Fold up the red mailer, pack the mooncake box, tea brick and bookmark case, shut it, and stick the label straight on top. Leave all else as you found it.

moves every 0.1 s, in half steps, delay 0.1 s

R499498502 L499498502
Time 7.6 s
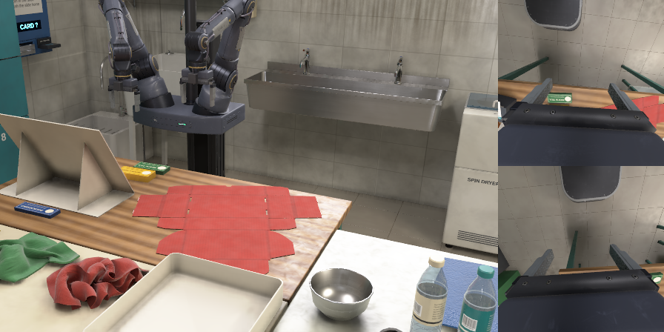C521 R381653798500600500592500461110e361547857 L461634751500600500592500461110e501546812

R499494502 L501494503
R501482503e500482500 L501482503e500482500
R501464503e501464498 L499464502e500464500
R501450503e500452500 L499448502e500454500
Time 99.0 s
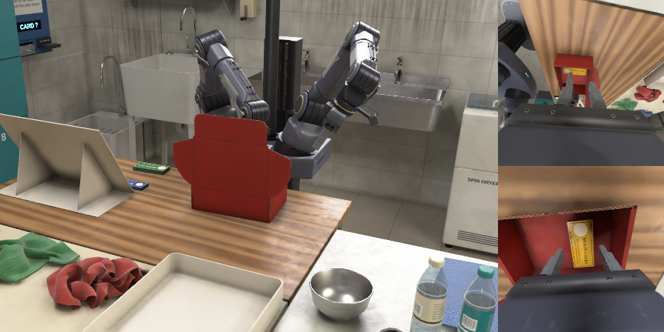C521 R512665643500600499593500464067e475568704 L558627615455587517465500406031e596562681

R403482540500522500500
R399494540500522500503e440474539
R398498542502522501500
R398498542502524501500
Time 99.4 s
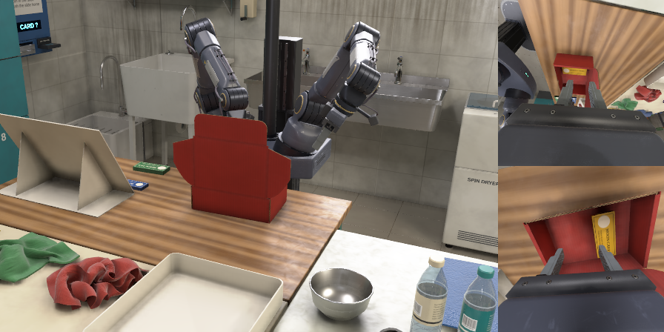C521 R493661650500600499587499451067e463562713 L557627615455587517465500406031e596562681

R400498543500524500500
R399500545500524500500
R400500549500526500500
R405498551500528500500
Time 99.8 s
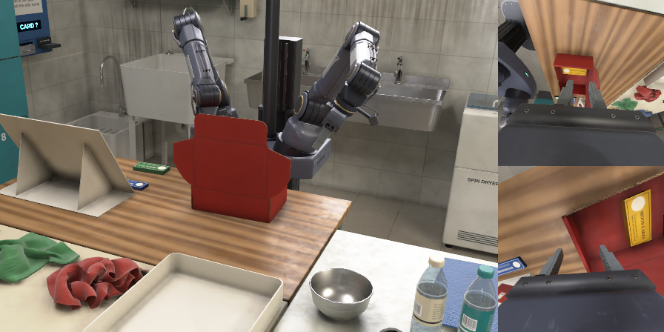C521 R471661659500600500577499436070e454557723 L557627615455587517465500406031e596562681

R412498556500532500500
R416498562502536501500
R426498564502536501500
R435498563499536502500
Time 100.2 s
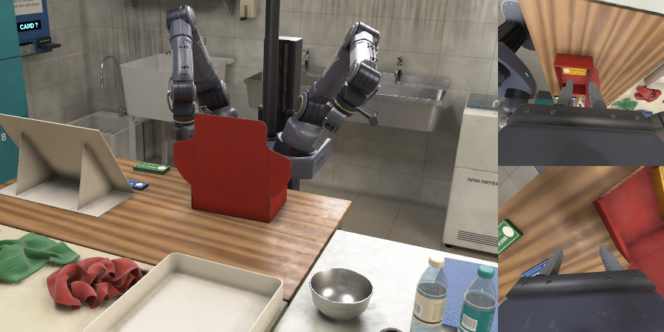C521 R453661671500600500559500420070e448554734 L557627615455587517465500406031e596562681

R446500563499538502500
R452500563500538500500
R454500564502538501500
R459498561500536500500
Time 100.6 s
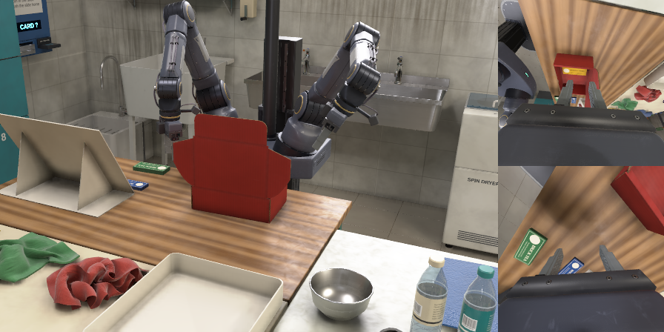C521 R443661682500600499538499408070e447552742 L557627615455587517465500406031e596562681

R459498561500536500500
R459498561500536500500
R459500561502536501500
R461500562502536501500
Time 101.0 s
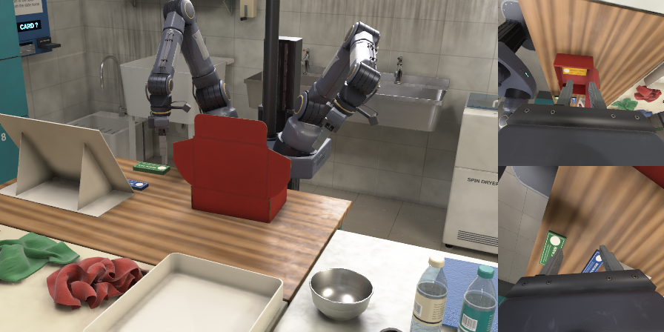C521 R433661696500600499509499400070e446550755 L557627615455587517465500406031e596562681

R461500562500538500500
R459500561500538500500
R459506561500536500500
R462518558500534500500
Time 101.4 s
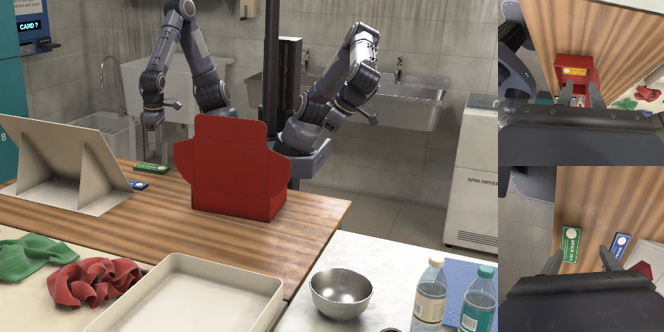C521 R425661709500600500482500402070e446549763 L557627615455587517465500406031e596562681

R472550545500526500500
R484574526502516501500
R495558513502508501500
R498522506
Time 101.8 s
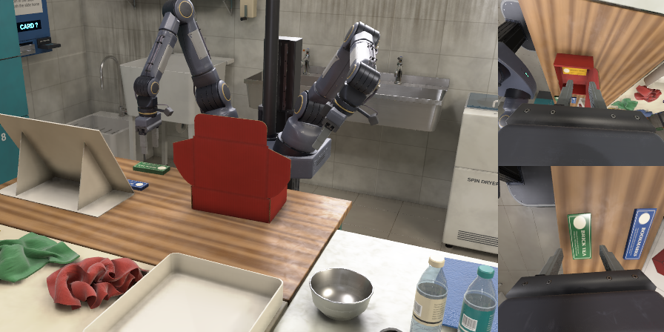C521 R419673716500600501466501406070e443551756 L557627615455587517465500406031e596562681

hold
hold
hold
hold
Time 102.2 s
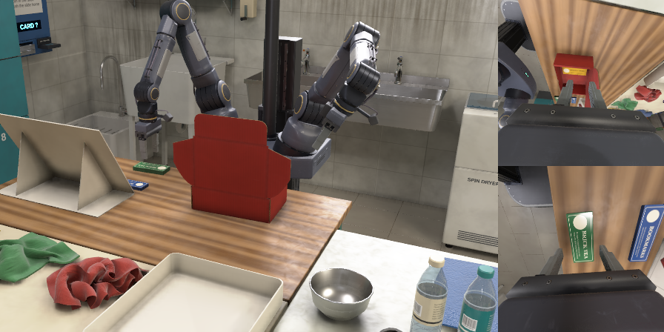C521 R419674717500600500466500406070e442551756 L557627615455587517465500406031e596562681

hold
hold
R502500501
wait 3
R502532501
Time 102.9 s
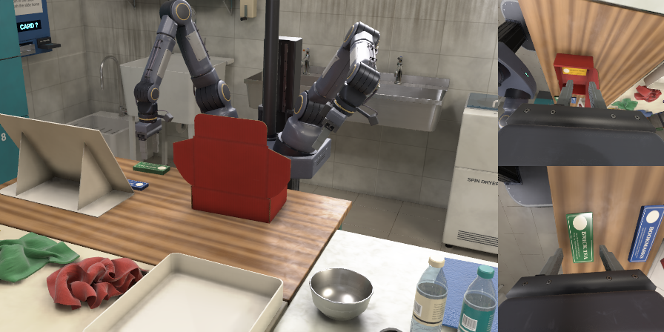C521 R420674716500600500466500406070e442551755 L557627615455587517465500406031e596562681

R503562499
R503568499
R502552501
R501528503
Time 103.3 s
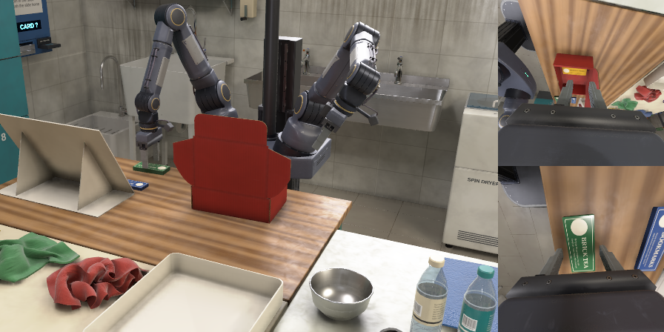C521 R420685716500600501466501406070e437556743 L557627614455587517465500406031e596562681

hold
hold
R501498503500500500480
hold
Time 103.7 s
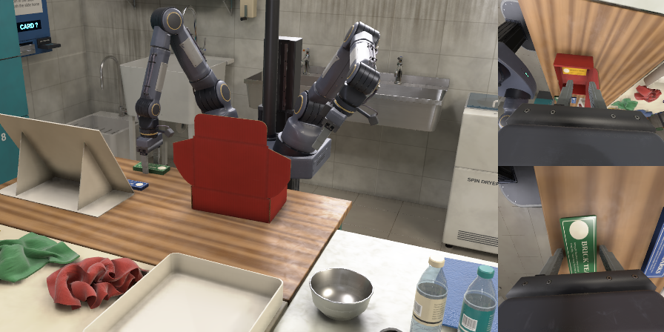C521 R420687716500600500466500406070e437556742 L557627615455587517465500406031e596562681

hold
R500500500
hold
hold
hold
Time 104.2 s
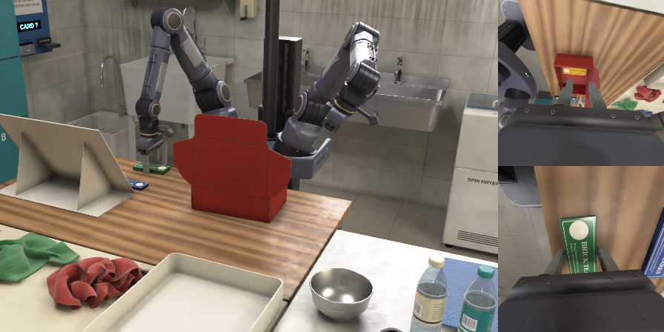C521 R420687716500600500466500406055e436557741 L557627615455587517465500406031e596562681

hold
R499492502
R499458502
R499426502
R501440503
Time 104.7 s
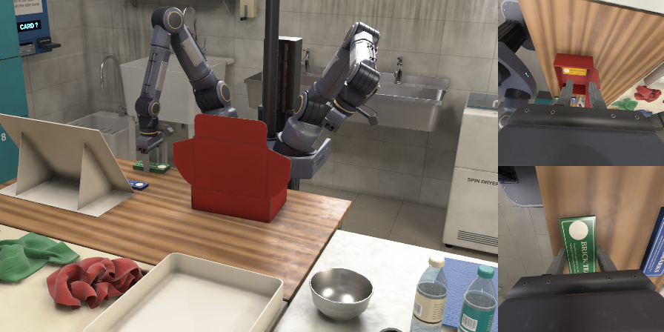C521 R420682716500600500466500406055e440553749 L557627615455587517465500406031e596562681

R501476503
R500498500500500500500
hold
R501492503
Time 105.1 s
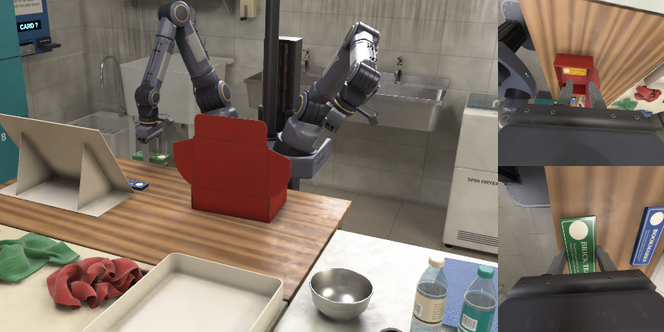C521 R420677716500600500466500406055e442552752 L557627615455587517465500406031e596562681

R502454501
R504416495500496500500
R518420475500482500500
R531446454500470500500
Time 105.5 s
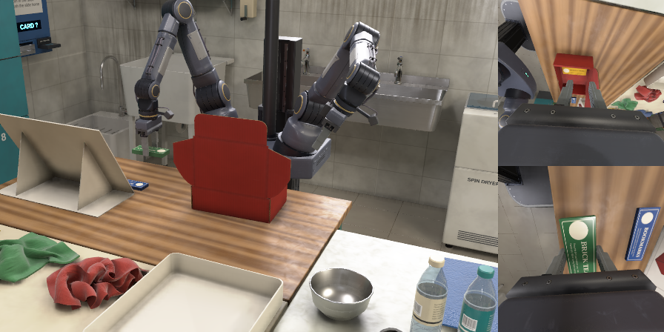C521 R421666715500600500468500405055e446549763 L557627615455587517465500406031e596562681

R538476442500464500500
R541492439500462500500
R543498439500460500500
R543498437498460499500
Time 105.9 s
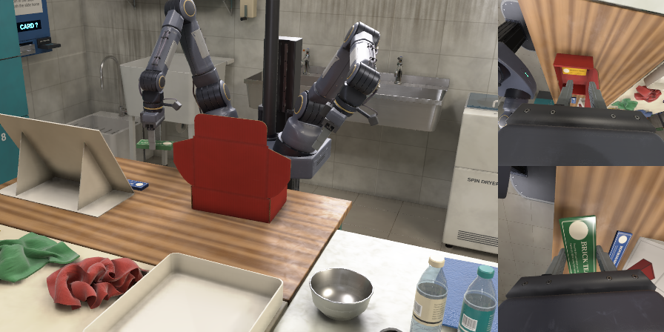C521 R429661703499600500494500400055e446549757 L557627615455587517465500406031e596562681

R543498439498462499500
R543500439500462500500
R540500440500462500500
R543498439500460500500
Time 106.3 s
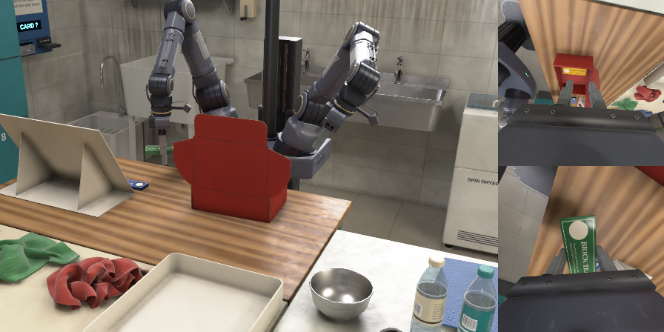C521 R436661691499600500518500402055e447550749 L557627615455587517465500406031e596562681

R544498442498462499500
R546498443498462499500
R548498442501462498500
R553498441500462500500
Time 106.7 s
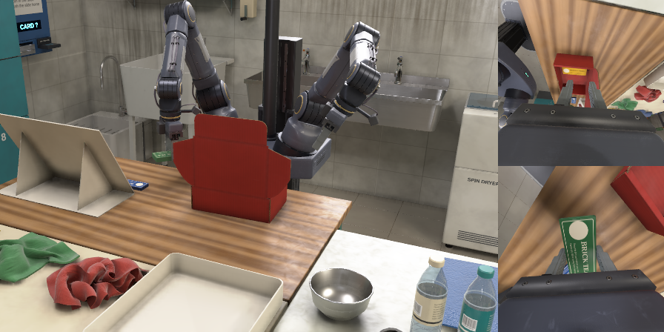C521 R447661677500600500548500412055e449553736 L557627615455587517465500406031e596562681

R559500441498462499500
R567498442498460499500
R576498442500460500500
R582498444500462500500e521522446
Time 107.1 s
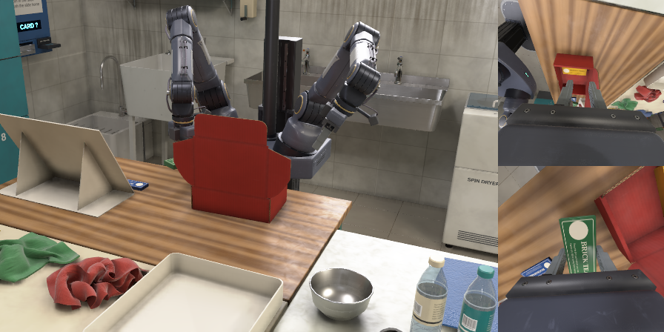C521 R460661664500600500571500430055e453556725 L557627615455587517465500406031e596562681

R591498447500464500500
R597498449498464499500
R598500452498464499500
R592506456498468499500
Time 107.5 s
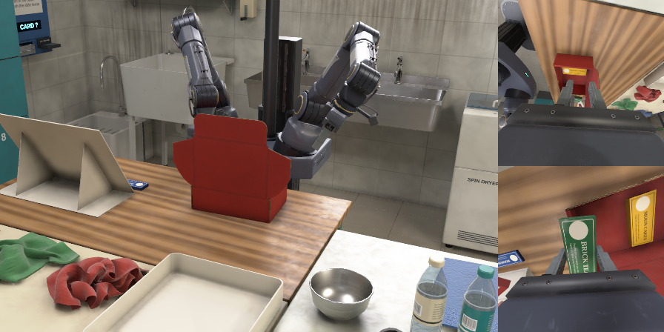C521 R477661654500600500586501448055e458560717 L557627615455587517465500406031e596562681

R571538467498476499500
R540574481500486500500
R513600494
R502600501
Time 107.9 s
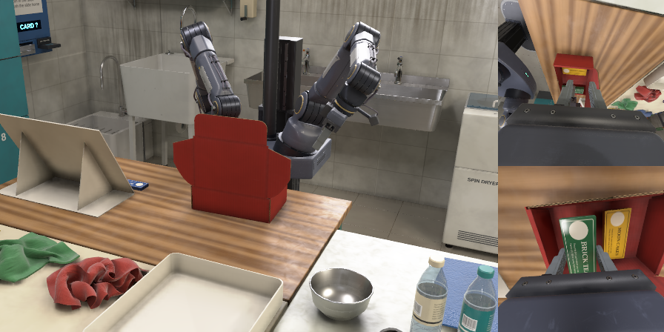C521 R493672646499600500594501465055e466570703 L558627615455587517465500406031e596562681

R499578504499500497500
R497544503498500499510
R499518504
hold
